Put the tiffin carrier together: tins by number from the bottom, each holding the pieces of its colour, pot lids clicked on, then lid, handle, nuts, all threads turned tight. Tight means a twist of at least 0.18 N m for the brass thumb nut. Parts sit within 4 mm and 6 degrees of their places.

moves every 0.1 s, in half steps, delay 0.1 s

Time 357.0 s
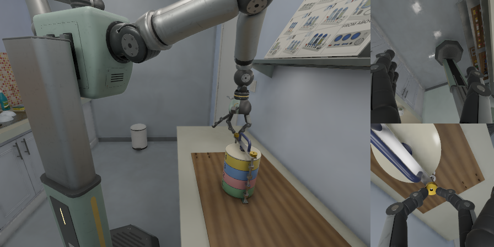C520 R558573424501600500418501557012t500484645i523603629m500514646r477603629e536461365 L368498549501600500590499456126t500576645i523426647m500426647r477426647e315420493

R499504497499568502500
Rm500501501
hold
R497504496500502500500
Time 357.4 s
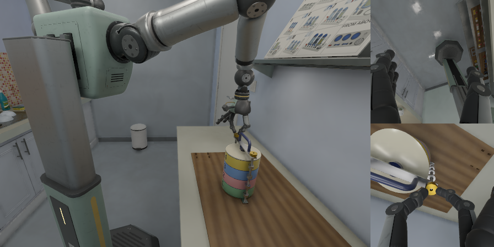C520 R558573424500600500447500585012t500484645i523603629m500514646r477603629e536463365 L368498549501600500590499456126t500576645i523426647m500426647r477426647e315420493

hold
R497502496
R497496496
R497488496500494500500
R499488497500454500500m500501501
R496494498500412500500m500500499
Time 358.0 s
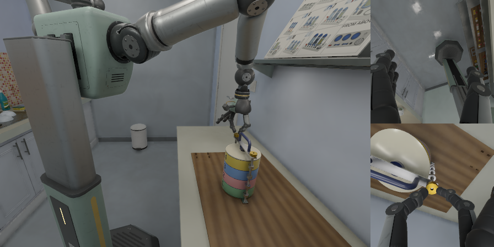C520 R558572424500600500442500581013t500484645i523603629m500515647r477603629e536462364 L368498549501600500590500456126t500576645i523426647m500426647r477426647e315420493

R495498497500394500500
R496498498499390497500m500499499
R498498499499390497500
R496498498500392500500
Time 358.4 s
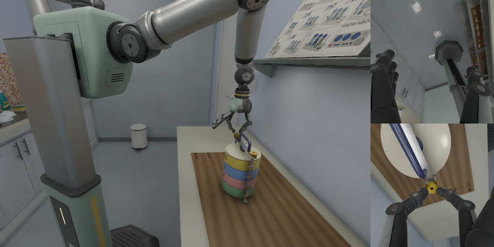C520 R558571424500600500400501504013t500484645i523603629m500515646r477603629e535458366 L368498549501600500590500456126t500576645i523426647m500426647r477426647e315420493

R497498496500390500500e497478514
R499498497500388500500
R497498496498390499500
R499500497500398500500
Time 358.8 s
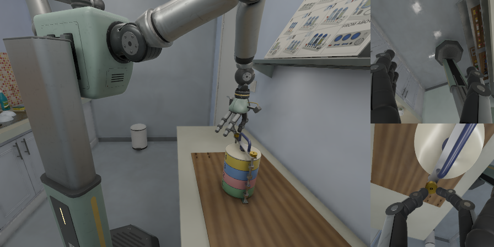C520 R558571423500600500423500436013t500484645i523603629m500514646r477603629e535454368 L368498549501600500590500456126t500576645i523426647m500426647r477426647e315420493

R498508499500438500500
R498514499501486498500
R499510497501544498500
R496504498500588500500
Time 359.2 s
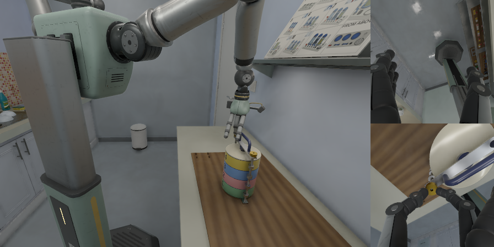C520 R558573424500600500447500415013t500484645i523603629m500514646r477603629e535453370 L368498549501600500590500456126t500576645i523426647m500426647r477426647e315420493

R496504498502608501500
R498502499502612501500t500504499i500498502m500495499r500498502
R498502499500612500500t500505498i500496504m500493497r500494505
R498502499500612500500i500494505m500492497
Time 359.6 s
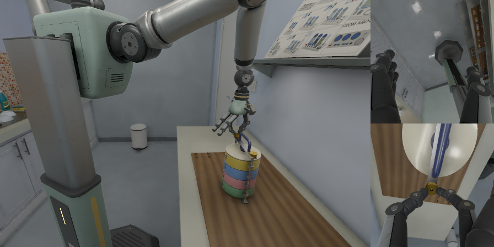C520 R558573424500600500402500478012t500484645i523602630m500514646r477602629e535457367 L368498549501600500590499456126t500576645i523426647m500426647r477426647e315420493

R498502499502610501500t500505499i500494505r500494505
R498504499502612501500t500504499i500494505m500493498r500494505
R501504498502614501500t500504499i500494505m500492497r500494505
R499502497501604503500i500493505r500493505
